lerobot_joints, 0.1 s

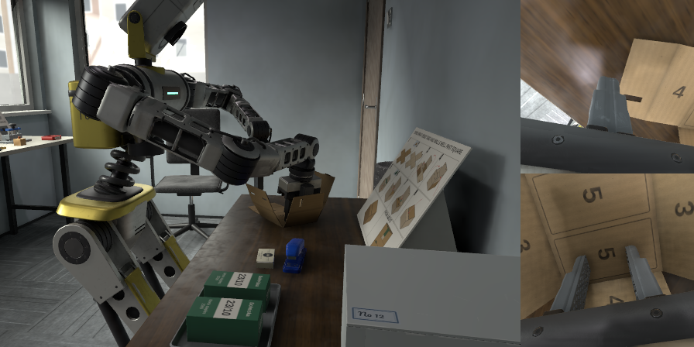R joints 62 -4 -77 66 -112 86 -61, 417 108 15, -12 15 -98, 79 61 0, 40. L joints 79 77 -107 133 69 -72 -82, 284 279 33, 0 0 -100, 61 -79 0, 0. Torso joints 355. Base. Camera 496 -993 363, -16 97 -20, 99 16 0
{"right_j1.pos": 61.9, "right_j2.pos": -4.2, "right_j3.pos": -77.0, "right_j4.pos": 66.2, "right_j5.pos": -112.0, "right_j6.pos": 85.9, "right_j7.pos": -61.4, "right_grip.pos": 36, "left_j1.pos": 79.4, "left_j2.pos": 76.7, "left_j3.pos": -107.3, "left_j4.pos": 133.3, "left_j5.pos": 68.6, "left_j6.pos": -71.9, "left_j7.pos": -82.0, "left_grip.pos": 0, "t1.pos": 355.3, "forward.pos": 0.0, "left.pos": 0.0, "turn_left.pos": 0.0}

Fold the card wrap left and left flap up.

{"right_j1.pos": 61.4, "right_j2.pos": -4.3, "right_j3.pos": -77.3, "right_j4.pos": 65.5, "right_j5.pos": -112.2, "right_j6.pos": 85.2, "right_j7.pos": -61.8, "right_grip.pos": 36, "left_j1.pos": 79.2, "left_j2.pos": 75.6, "left_j3.pos": -109.2, "left_j4.pos": 131.9, "left_j5.pos": 67.4, "left_j6.pos": -70.2, "left_j7.pos": -81.8, "left_grip.pos": 0, "t1.pos": 355.8, "forward.pos": 0.0, "left.pos": 0.1, "turn_left.pos": 0.0}
